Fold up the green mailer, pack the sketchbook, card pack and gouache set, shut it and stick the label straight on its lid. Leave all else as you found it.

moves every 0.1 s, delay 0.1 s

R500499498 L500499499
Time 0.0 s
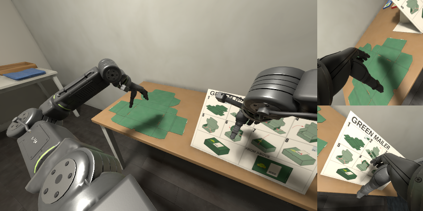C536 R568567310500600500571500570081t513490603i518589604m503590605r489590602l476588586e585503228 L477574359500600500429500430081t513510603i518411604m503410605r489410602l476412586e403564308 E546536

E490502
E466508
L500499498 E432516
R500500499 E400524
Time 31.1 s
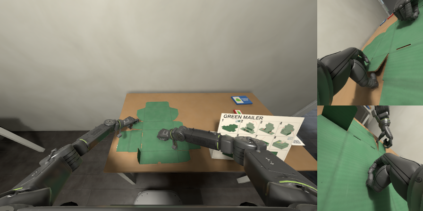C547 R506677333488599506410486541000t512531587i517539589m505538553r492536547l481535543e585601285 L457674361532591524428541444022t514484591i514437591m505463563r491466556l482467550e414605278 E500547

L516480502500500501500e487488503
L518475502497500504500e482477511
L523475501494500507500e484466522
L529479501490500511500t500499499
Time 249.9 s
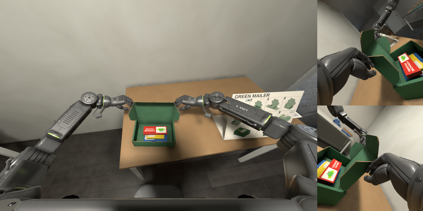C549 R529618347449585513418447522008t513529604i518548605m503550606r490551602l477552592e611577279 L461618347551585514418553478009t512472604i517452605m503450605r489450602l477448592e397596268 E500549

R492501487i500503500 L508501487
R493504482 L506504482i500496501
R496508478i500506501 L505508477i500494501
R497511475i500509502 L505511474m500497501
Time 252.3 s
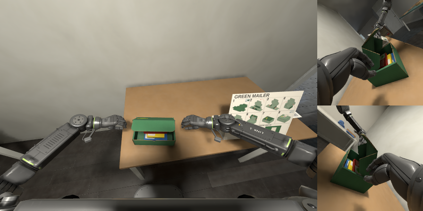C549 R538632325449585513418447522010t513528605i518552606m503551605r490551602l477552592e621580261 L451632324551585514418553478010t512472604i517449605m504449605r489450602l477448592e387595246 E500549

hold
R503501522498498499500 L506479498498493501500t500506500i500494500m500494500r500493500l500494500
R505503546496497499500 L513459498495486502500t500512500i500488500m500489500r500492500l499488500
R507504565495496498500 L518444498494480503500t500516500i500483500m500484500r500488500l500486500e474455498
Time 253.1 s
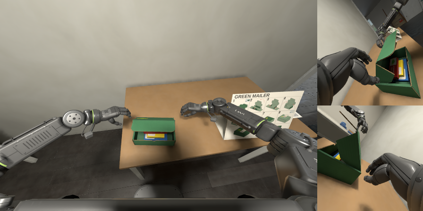C549 R541634350450586502415450520010t513528605i517550606m503551605r490551602l477552592e608584279 L459611324541589518426544450054t512494605i518427605m504427605r489429603l477425592e378579246 E500549

R492512524498499498500 L554472499495479501500l500498499
R482523511 L558476502495477501500
R473532502 L558479504495476502500
R468535495 L559484502495478502500
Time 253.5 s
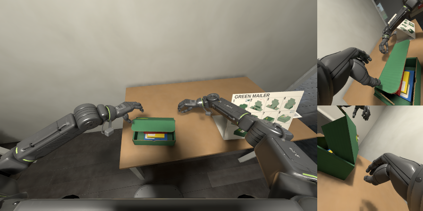C549 R537640358451587499414452520010t513528605i517550606m503551605r490551602l477552592e595586289 L477602324534592520439538430059t512497605i518426605m504426605r489425602l477426592e385587257 E500549

R468530490 L560492499495480501500e572540552
R472521486 L561502495496484501500e567524548
R476513484 L562509492497486501500e554500550
R484506488 L560512490498489501500e536459565
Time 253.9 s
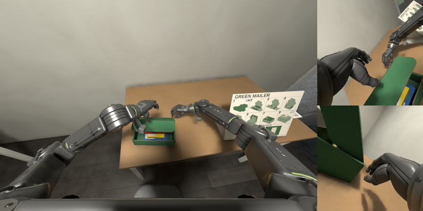C549 R527649355452587499414453520010t513528605i517550606m503551605r490551602l477552592e588592289 L497600324528594522456533416059t512497605i518426605m504426605r489425602l478426592e407602274 E500549

L555514490499490501500e529416579
R497500497 L538513495499492501500e524406569
L518510499e516433541
L504504501499498501500
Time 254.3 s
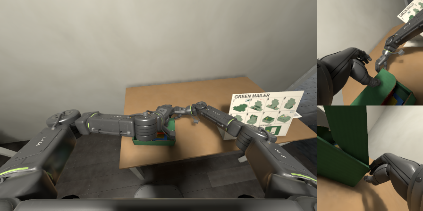C549 R524651353452588500414453520010t513528605i517550606m503551605r490551602l477552592e588593288 L515605321525594524466532412059t512497605i518426605m504426605r489425602l478426592e420583297 E500549

hold
hold
hold
hold
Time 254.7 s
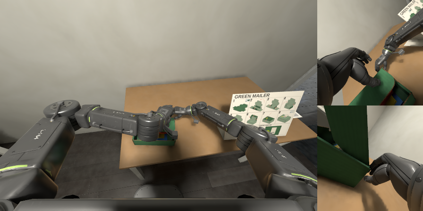C549 R524651353452588500414453520010t513528605i517550606m503551605r490551602l477552592e589593288 L515605321524594524466531411059t512497605i518426605m504426605r489425602l478426592e422574302 E500549

hold
hold
R500499500
hold
L500500500
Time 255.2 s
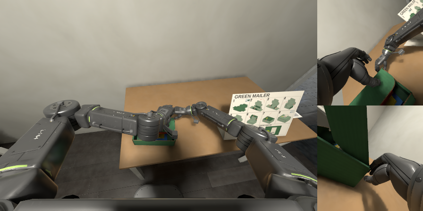C549 R524651353452587500414453520010t513528605i517550606m503551605r490551602l477552592e589593288 L515605321524594523466531411059t512497605i518426605m504426605r489425602l478426592e421574302 E500549

hold
hold
hold
L499512494
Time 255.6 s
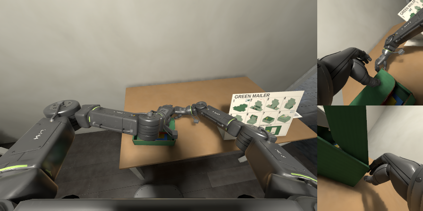C549 R524651353452587500414453520010t513528605i517550606m503551605r490551602l477552592e588593288 L515605322524594523466531411059t512497605i518426605m504426605r489425602l478426592e421574302 E500549

L499524489
L499531484
L499530483e501519492
L499529483502500500500e501518492
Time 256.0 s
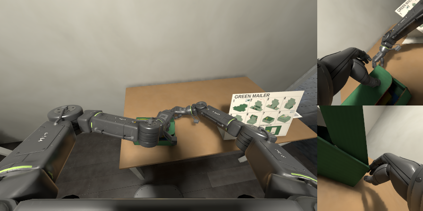C549 R524651354452587500414453520010t513528605i517550606m503551605r490551602l477552592e588593288 L515613318524594523466531411059t512497605i518426605m504426605r489425602l478426592e421579300 E500549

L499529485504500499500e500519491
L499527488507500497500t500499500e499520489
L499524493509500496500
L498519498512500495500
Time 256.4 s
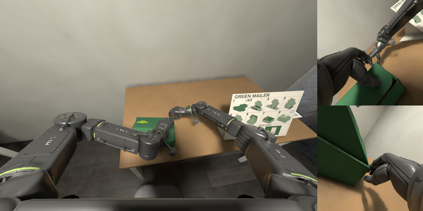C549 R524651354452587500414453520010t513528605i517550606m503551605r490551602l477552592e588593289 L515622314525593528467536413059t512497605i518426605m504426605r489425602l478426592e422585297 E500549

L498516502513500495500e494520485
L498514505513500495500e494521483
L498513507512500495500t500497500e494520482
L499511508510500496500e495517484
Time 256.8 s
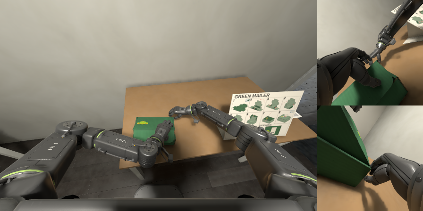C549 R524651354452587500414453520010t512529604i517550606m503551605r490551602l477552592e588593289 L515627315530586541469549419060t513498605i518426605m504426605r489425602l478426592e420592293 E500549

L499509509508500497500e496513487
L499508510506500498500t499496500e497511489
Rt501500500 L499508510504500499500t499495500e498509491
L499507509503500499500t499494500
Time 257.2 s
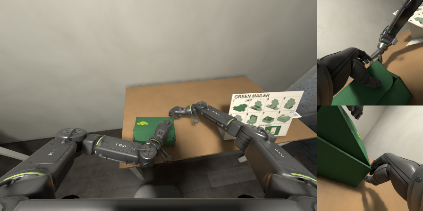C549 R524651354452587500414453520010t512529604i517550606m503551605r490551602l477552592e588593289 L515631318533581548471557423061t513499604i518426605m504426605r489425602l478426592e419597288 E500549

Ri501499500 L499506508
Rt502500500 L500508505499500500500t498494500
L500511502497499501500
Ri500499499 L501513500494499502500
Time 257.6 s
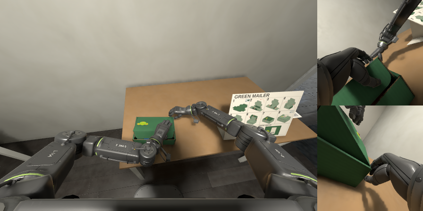C549 R524651354452587500414453520009t512529604i518550606m503551605r490551602l477552592e588593289 L515633320533581548471557423058t514496604i518426605m504426605r489425602l477426592e418599286 E500549

L501513499492500503500
L501509499494500503500t498496501
hold
Lt498497501
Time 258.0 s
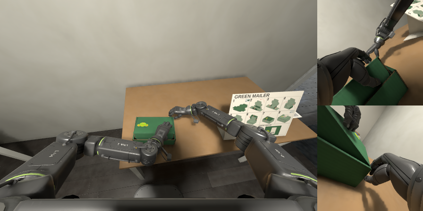C549 R524651354452587500414453520009t512529604i518550605m503551605r490551602l477552592e588593289 L515637319531586542469550419057t513495604i518426605m504426605r489425602l477426592e419599286 E500549

Rt502499500
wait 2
L493498497495501500500
Rt502500500i500501500 L487498493490502500500t498497500
Rt501505499i500498500m500499500 L487499490486501502500
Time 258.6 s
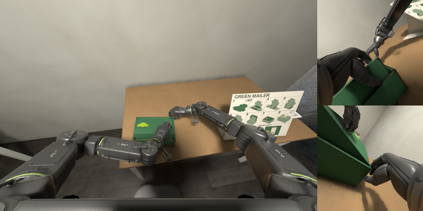C549 R524651354452587500414453520009t512528604i518550605m503551605r490551602l477552592e588593289 L515638319530587540469549418057t513495605i518426605m504426605r489425602l477426592e419599286 E500549

Rt501510497i500496499m501498499 L492502489485501504500t499499500e495488507
Rt500508498 L497507488488500504500t501502500e501494506
Rt499496501i500502500m500500501 L499512487492500503500e503500502
Rt499493502i500503501m500501501 L500514488t501503499m499504500
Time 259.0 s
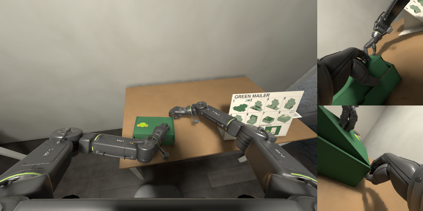C549 R524651354452587500414453520000t513536602i518547604m504549604r490551602l477552592e588593288 L511638315528593526467534412058t511494605i518424605m504422605r489425602l477425592e416595287 E500549

L500514489
L500512492t501501500m500505500
L499510495m500506500
L499508498
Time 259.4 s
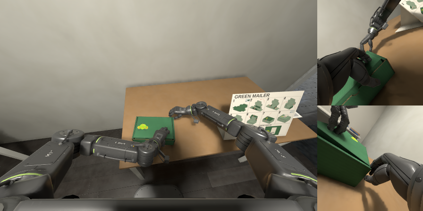C549 R524651354452587500414453520008t512529604i518550605m504550605r490551602l477552592e588593289 L511643312527594523466531411060t512496604i518425605m503422605r489425602l477425592e417598286 E500549

L499507498m500506500
hold
hold
hold
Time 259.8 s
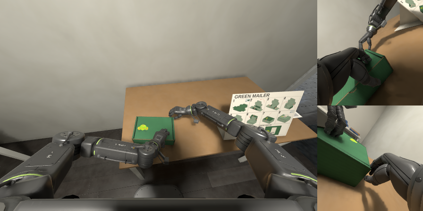C549 R524651354452587500414453520009t512529604i518550605m504550605r490551602l477552592e588593289 L511645311527594523466531411058t513496605i518425605m503425605r489425602l477425592e417599285 E500549

R512490507 L500481496500503501500
R524479514 L498464494500506501500e492480512
R531465515 L494456494501508501500m501500500e487473513
R530456509 L488462497501508502500m500497500
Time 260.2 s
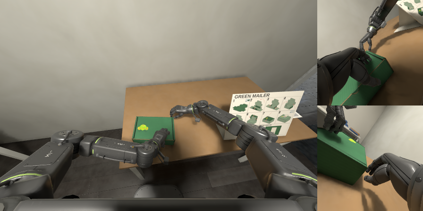C549 R527648356452587500414453520009t512529604i518550605m504550605r490551602l477552592e589591289 L511641311527594522464531412057t513496605i518425605m503428605r489425602l477425592e416596286 E500549

R528451501 L477470501501508502500
R526451493 L466476505501508502500
R522456482 L456480509501509502500m500499500
R519463470 L449482512501509502500e448456477
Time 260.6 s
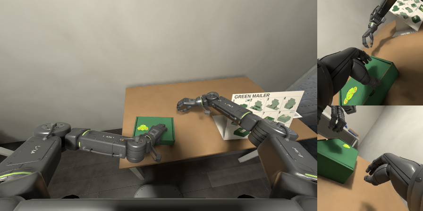C549 R537633358452588500414453520009t512529604i518550605m504550605r490551602l477552592e598583288 L504629310527594520455531416058t513496605i518425605m503426605r489425602l477425592e406587287 E500549

R516470457 L445482513501510502500e448453470
R515475451 L444482513501510502500e452454464
R510483462 L444482513501509502500e458457460
R505491479 L447483513501509502500e467460462
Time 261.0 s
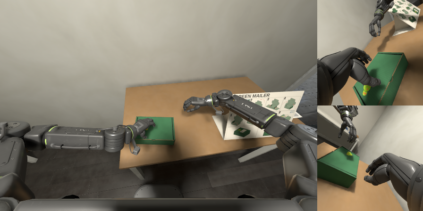C549 R544622346452588501414453520009t512529604i518550605m504550605r490551602l477552592e612577277 L487623315526595519445531423058t513496605i518425605m503426605r489425602l477425592e389572278 E500549

R500497492 L462488510501506501500e479472473
R499500498
hold
L499499499
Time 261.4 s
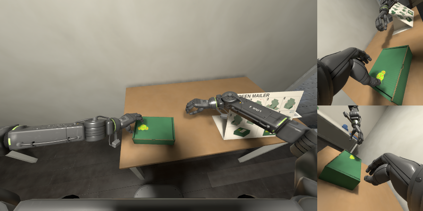C549 R545619341452588500414453520009t512529604i518550605m504550605r490551602l477552592e616575274 L473619319527595518438531428058t513496605i518425605m503425605r489425602l477425592e381561268 E500549

hold
hold
hold
hold
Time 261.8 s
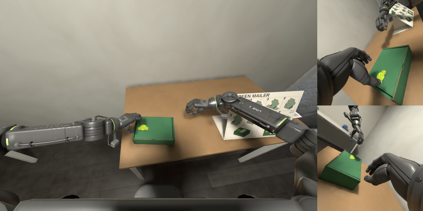C549 R545620341452587500414453520009t512529604i518550605m504550605r490551602l477552592e616575273 L472619319526595518438531428058t513496605i518425605m503425605r489425602l477425592e380561267 E500549

R498499499501501500500
R495497500502503501500
R490495500505507502500e504495497 L500500499
R485494499507512504500e508490493
R483493497507517505500e511485490
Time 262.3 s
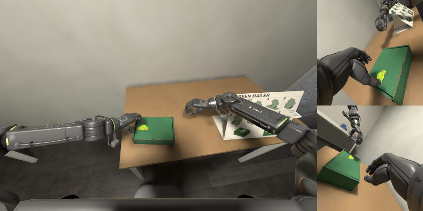C549 R544619341451587503415451522009t512529604i518550605m504550605r490551602l477552592e616575273 L472619319526595518438531428058t513496605i518425605m503425605r489425602l477425592e380561267 E500549

R485494494506523504500e513485485
R490498489504527503500e514484482
R497502483502530500500e514484480
R505507477498532497500e514484478
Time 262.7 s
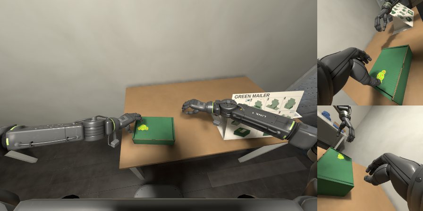C549 R538617340450584522425446537009t512529604i518550605m504550605r490551602l477552592e620569268 L472619319526595518438531428058t513496605i518425605m503425605r489425602l477425592e380561267 E500549

R513512471495533494500e513484478
R519517465491532491500e511488478
R522517462490528490500e509489480
R521515464490523490500e507491484
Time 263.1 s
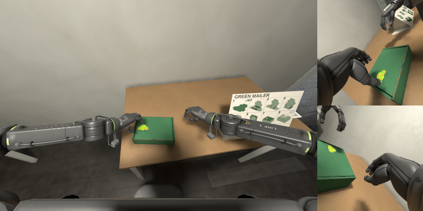C549 R542621332466587534442452565009t512529604i518550605m504550605r490551602l477552592e625564261 L472619319526595518438531428058t513496605i518425605m503425605r489425602l477425592e380561267 E500549

R518511469491517492500e505493487
R512507479494510494500e503497491
Re501499496
R502502496499502498500
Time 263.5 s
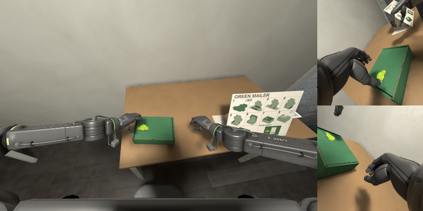C549 R549625322482593531454464582009t512529604i518550605m504550605r490551602l477552592e627562255 L472619319526595518438531428058t513496605i518425605m503425605r489425602l477425592e380561268 E500549

hold
hold
R500499499
hold
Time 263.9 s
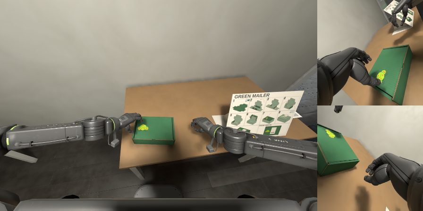C549 R549626321484594530455466583009t512529604i518550605m504550605r490551602l477552592e627562255 L472619319526595518438531428058t513496605i518425605m503425605r489425602l477425592e380561268 E500549

Rt500499501i500502501
Rt500491502i501512502m500506501r500496497
Rt500477502i501525502m500519503r501485486l503491495
Rt500467499i502533499m501528502r502482470l507480481
Rt500469497i501526498m502529500r503486462l506481467
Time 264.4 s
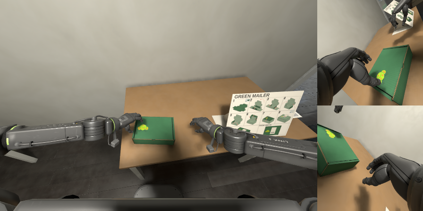C549 R550626321484594530455466583036t512515607i519567608m504561608r489541594l478547589e627561255 L472619319526595518438531428058t513496605i518425605m503425605r489425602l477425592e380561268 E500549

Ri501516497m502523497r501497469l503490467
Rr499503485l500500479
Ri500503499r500501495l499503491
Rr500500498l500501496
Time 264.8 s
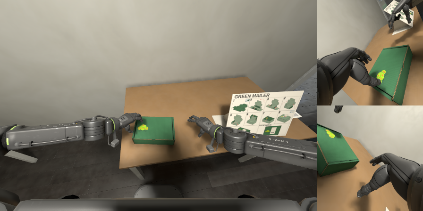C549 R550626321484594530455466583081t512490603i520588605m506588606r492534558l482532554e627561255 L472619319526595518438531428058t513496605i518425605m503425605r489425602l477425592e380561268 E500549

Rr500500498l500500497
Rr500501498e500506496
Rr500500499e500510493
Rr500500499e501511491
Re500512491
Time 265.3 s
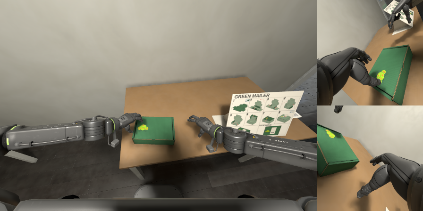C549 R549626321484594530455466583081t512490603i520589604m506589605r492534556l482533550e627563254 L472619319526595518438531428058t513496605i518425605m503425605r489425602l477425592e380561267 E500549

Re500513490
Re500513490
Re499514490
Re499515489
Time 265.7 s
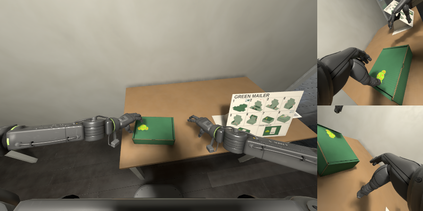C549 R549626321484594530455466583081t512489603i520589604m506589605r492534556l482533550e627567251 L472619319526595518438531428058t513496605i518425605m503425605r489425602l477425592e380561268 E500549

Re498517488
Re497518488
Re496520487
R501499499e496520485 L499499499
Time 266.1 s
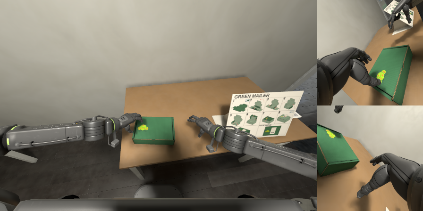C549 R549626321484594530455466583081t512489603i520589604m506589605r492534556l482533550e627573247 L472619319526595518438531428058t513496605i518425605m503425605r489425602l477425592e380561268 E500549

R513494499504501505500e502501479 L486500501500501501500
R529488498508501510500e510473475 L470501504501503502500
R536484496511500512500e513459474 L461502505501504502500
R531486494510498512500e509468475 L463502505501504502500
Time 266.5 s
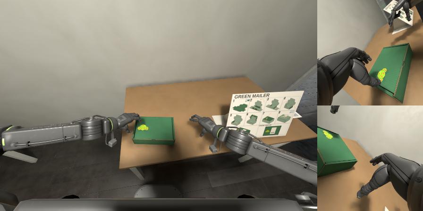C549 R553624321480592534458461582081t512490603i520589604m506589605r492534556l482533550e627573240 L468619319526595517437530429058t513496605i518425605m503425605r489425602l477425592e379559265 E500549

R524489494508497510500e502491470 L468501505500503502500
R523491495506498509500 L471502505500503502500
R528490496507499509500 L470501505500503502500
R531488495508500510500 L468502504501503503500e495487488
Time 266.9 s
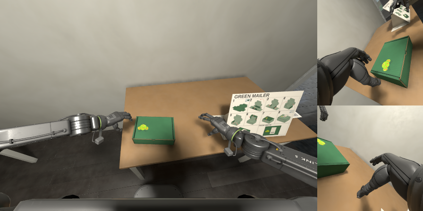C549 R563620320467584542462447576081t512490603i520589604m506589605r492534556l482533550e629567230 L457620322524596517433529432058t513496605i518425605m503425605r489425602l477425592e376554258 E500549

R533487495509500510500e487522467 L466501505501503503500e497486489
R535486495510500511500e478535460 L462502506501503503500e496493486
R540484497512500514500e472543463 L456502508501504503500e495505479
R545483496512500516500e467548468 L455502508501504503500e494512476
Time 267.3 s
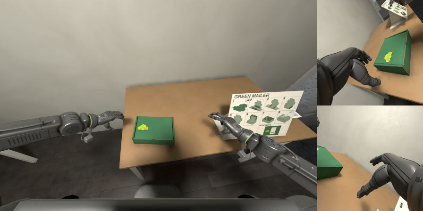C549 R573615319457575550469436570081t512490603i520589604m506589605r492534556l482533550e625575216 L445621324522596517430527434058t513496605i518425605m503425605r489425602l477425592e374549254 E500549

R547482494513500517500e470542480 L467501504501504502500
R545482494513500517500
R532487496510500512500 L494499500
hold
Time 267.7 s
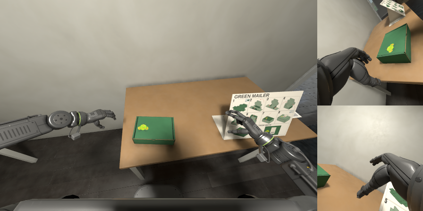C549 R588608318445558560482422559081t512490603i520589604m506589605r492534556l482533550e615590207 L433621326520596517426526438058t513496605i518425605m503425605r489425602l477425592e373553248 E500549

R505498500
L500500499
hold
hold
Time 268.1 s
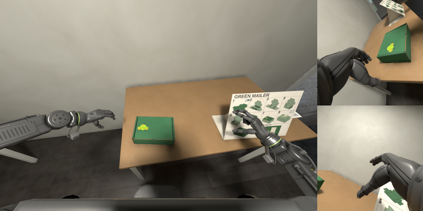C549 R592607318442552562487418556081t512490603i520589604m506589605r492534556l482533550e613592207 L433621326520597517426526438058t513496605i518425605m503425605r489425602l477425592e373553248 E500549

hold
hold
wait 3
B502496499
B504489498
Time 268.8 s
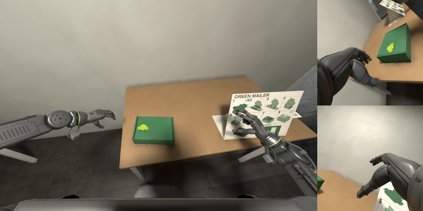C549 R592607318442552562487418556081t512490603i520589604m506589605r492534556l482533550e613593207 L433622326520597517426526438058t513496605i518425605m503425605r489425602l477425592e373553248 E500549

B506480498
L504499500 B509473497
B512466495
B514459494
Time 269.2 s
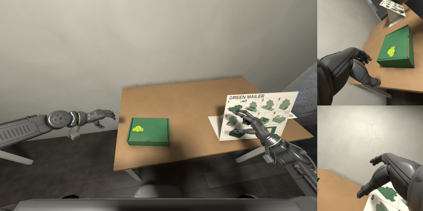C549 R593606318442552562487418556081t512490603i520589604m506589605r492534556l482533550e612593207 L433622326520596517426526438058t513496605i518425605m503425605r489425602l477425592e372553247 E500549

B516453494
B518448494
B519443493
B521439492
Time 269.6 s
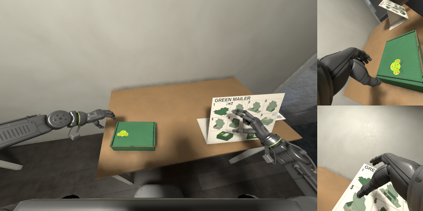C549 R593606318442552562486418556081t512490603i520589604m506589605r492534556l482533550e610593206 L433622326520596517426526438058t513496605i518425605m503425605r489425602l477425592e370553247 E500549

B522436491
B522433491
B523432491
B523432491
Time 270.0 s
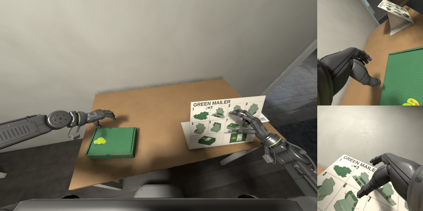C549 R592607318442552562486418556081t512490603i520589604m506589605r492534556l482533550e610592206 L433622326520597517426526438058t513496605i518425605m503425605r489425602l477425592e369553246 E500549

B523432491
B523433491
B522435491
B521438492
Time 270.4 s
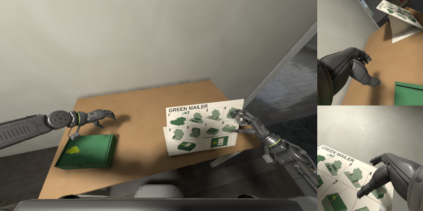C549 R592607318442552562487418556081t512490603i520589604m506589605r492534556l482533550e609592206 L433622326520597517426526438058t513496605i518425605m503425605r489425602l477425592e369553246 E500549

B519442493
B518447493
B516453493
B514459494
